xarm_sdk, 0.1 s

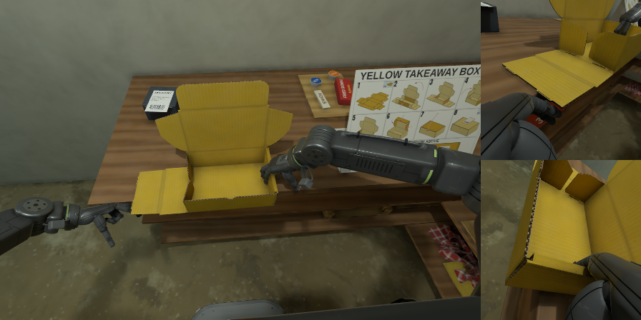R 452 -147 850, -9 -17 -98, 50 84 -19, 81, tips 12 -11 103, 19 80 106, 5 89 105, -9 34 55, -18 33 50. L 375 297 796, -42 -59 -69, -86 50 10, 81, tips 12 11 103, 20 -89 104, 6 -88 105, -8 -33 56, -17 -32 51. Base. Head -5 53. Camera 123 -4 1419, 60 -5 -80, -8 -100 0
right.set_servo_cartesian([451.8, -146.6, 850.2, -168.8, 0.8, 149.3])
right.set_gripper_position(850)
right.move_thumb(12.3, -10.6, 103.2)
right.move_index(19.4, 79.7, 106.5)
right.move_middle(5.4, 88.5, 105.1)
right.move_ring(-8.6, 33.8, 55.3)
right.move_little(-18.0, 32.5, 50.4)
left.set_servo_cartesian([375.3, 296.6, 796.5, 171.5, -45.8, -114.1])
left.set_gripper_position(850)
left.move_thumb(12.4, 11.1, 103.0)
left.move_index(19.9, -88.9, 104.3)
left.move_middle(5.8, -87.9, 105.4)
left.move_ring(-7.8, -33.5, 55.7)
left.move_little(-17.4, -32.5, 50.5)
base.move(0.0, 0.0, 0.0)
head.move(-4.6, 53.3)

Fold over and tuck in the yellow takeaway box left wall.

right.set_servo_cartesian([446.1, -148.9, 835.9, -166.1, -0.1, 150.3])
right.set_gripper_position(832)
right.move_thumb(12.4, -10.1, 103.2)
right.move_index(19.3, 79.7, 106.5)
right.move_middle(2.9, 82.5, 106.4)
right.move_ring(-9.7, 35.0, 57.6)
right.move_little(-17.0, 32.8, 50.5)
left.set_servo_cartesian([376.7, 280.3, 819.7, 171.2, -45.3, -113.9])
left.set_gripper_position(848)
left.move_thumb(12.5, 11.2, 103.4)
left.move_middle(5.5, -90.3, 105.0)
left.move_ring(-7.8, -33.5, 55.6)
left.move_little(-17.2, -32.5, 50.4)
base.move(0.0, -0.1, 0.0)
